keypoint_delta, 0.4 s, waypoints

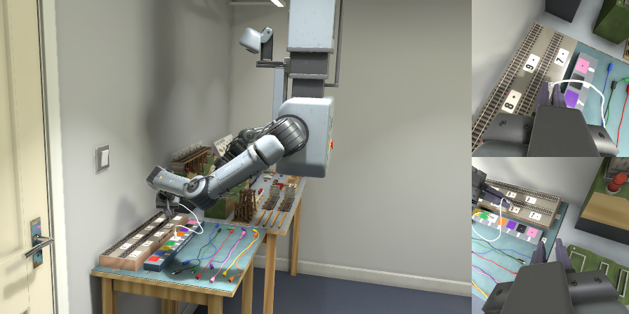R -107 540 2077, -62 77 -17, -27 0 96, 22. L -269 636 1871, -1 79 61, 100 0 1, 10. Base. Camera 735, 1 20 98, 100 -3 0

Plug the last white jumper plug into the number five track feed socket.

R500500500 L500512500489500500509501500 B500500500
